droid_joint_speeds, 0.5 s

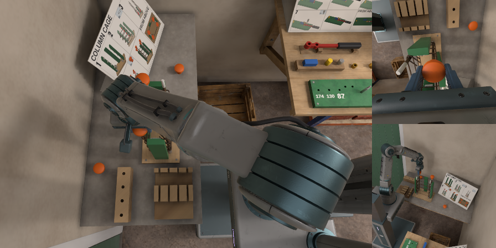R joints -12 18 -44 115 16 52 50, 445 -183 341, 1 -1 -100, 100 -1 1, 42. Torso joints 605. Base. Camera 330 33 1028, -2 -31 -95, -100 3 2

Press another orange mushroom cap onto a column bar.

[-0.02, -0.03, -0.01, -0.03, -0.04, 0.06, 0.03, 0.71, 0.001, 0.000, 0.000, 0.000]
